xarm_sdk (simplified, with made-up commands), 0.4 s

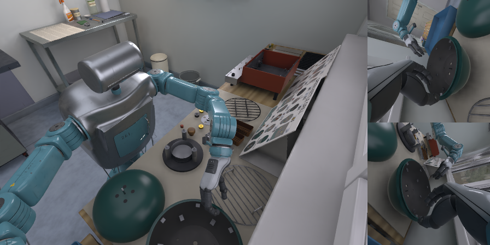R 695 -336 945, 49 13 -86, 1 99 15, 40, tips 15 20 124, 24 74 125, 6 74 125. L 698 -81 945, 48 -13 -87, 1 99 -15, 40, tips 15 -20 125, 24 -75 125, 6 -75 126. Base. Camera 785 -312 1492, -48 55 -68, 78 62 -5
right.set_servo_cartesian([695.1, -336.1, 945.4, 170.0, 28.8, 174.5])
right.set_gripper_position(350)
right.move_thumb(15.3, 19.5, 124.2)
right.move_index(23.5, 74.1, 125.1)
right.move_middle(6.0, 74.1, 124.9)
left.set_servo_cartesian([698.0, -81.2, 945.2, -170.5, 28.5, -176.0])
left.set_gripper_position(355)
left.move_thumb(14.9, -19.6, 124.6)
left.move_index(24.1, -74.7, 125.2)
left.move_middle(6.1, -74.7, 125.5)
base.move(0.0, 0.0, 0.0)

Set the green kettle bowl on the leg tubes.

right.set_servo_cartesian([696.0, -336.0, 934.9, 170.3, 28.4, 174.7])
right.set_gripper_position(357)
right.move_thumb(15.3, 18.8, 124.0)
right.move_index(23.5, 74.2, 124.8)
left.set_servo_cartesian([697.6, -80.3, 935.2, -170.5, 28.5, -176.0])
left.move_thumb(15.1, -19.4, 123.8)
left.move_index(24.1, -74.8, 125.2)
left.move_middle(6.0, -74.9, 125.6)
base.move(0.0, -0.2, 0.0)
